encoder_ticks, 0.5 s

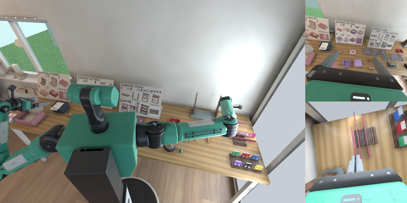R joints 79 86 -97 65 -109 72 91, 419 -884 153, -11 -40 -91, -96 27 -1, 3. L joints -18 59 80 138 -77 93 7, 337 452 488, 80 -29 -53, -34 -94 0, 110. Torso joints 678. Base. Camera -413 -236 1096, 76 -2 -65, -3 -100 -2
2949,3024,943,2784,811,2867,3087,3,1844,2715,2955,3618,1171,3106,2133,110,678,0,0,2048

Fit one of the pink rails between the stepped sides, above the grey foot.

3015,2902,925,2759,798,2948,3159,0,1844,2714,2955,3618,1172,3106,2133,110,678,0,0,2048
